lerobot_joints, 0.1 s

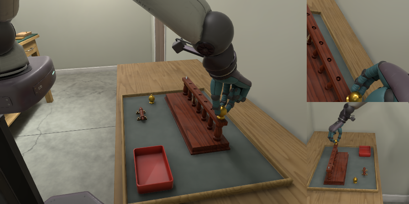R joints 41 53 27 79 18 33 -74, 640 -151 994, -1 -1 -100, 84 54 -1, 18, tips 15 32 123, 23 63 124, 6 65 124, -10 43 56, -22 42 51. Torso joints 780. Base. Camera 393 -567 1265, 13 87 -48, 99 -16 -2
{"j1.pos": 40.7, "j2.pos": 52.7, "j3.pos": 26.7, "j4.pos": 79.1, "j5.pos": 17.9, "j6.pos": 32.8, "j7.pos": -73.7, "grip.pos": 18, "thumb_x.pos": 15.2, "thumb_y.pos": 31.5, "thumb_z.pos": 123.5, "index_x.pos": 22.8, "index_y.pos": 63.3, "index_z.pos": 124.4, "middle_x.pos": 5.7, "middle_y.pos": 65.1, "middle_z.pos": 124.3, "ring_x.pos": -10.0, "ring_y.pos": 42.9, "ring_z.pos": 56.0, "little_x.pos": -21.9, "little_y.pos": 42.0, "little_z.pos": 50.6, "t1.pos": 780.1, "forward.pos": 0.0, "left.pos": 0.0, "turn_left.pos": 0.0}

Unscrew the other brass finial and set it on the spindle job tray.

{"j1.pos": 41.3, "j2.pos": 64.2, "j3.pos": 33.3, "j4.pos": 58.9, "j5.pos": 8.4, "j6.pos": 63.1, "j7.pos": -95.8, "grip.pos": 3, "thumb_x.pos": 16.2, "thumb_y.pos": 52.9, "thumb_z.pos": 116.0, "index_x.pos": 21.7, "index_y.pos": 55.4, "index_z.pos": 122.0, "middle_x.pos": 5.7, "middle_y.pos": 55.4, "middle_z.pos": 120.7, "ring_x.pos": -10.3, "ring_y.pos": 42.4, "ring_z.pos": 56.3, "little_x.pos": -21.4, "little_y.pos": 41.7, "little_z.pos": 50.8, "t1.pos": 780.2, "forward.pos": 0.0, "left.pos": 0.0, "turn_left.pos": 0.0}
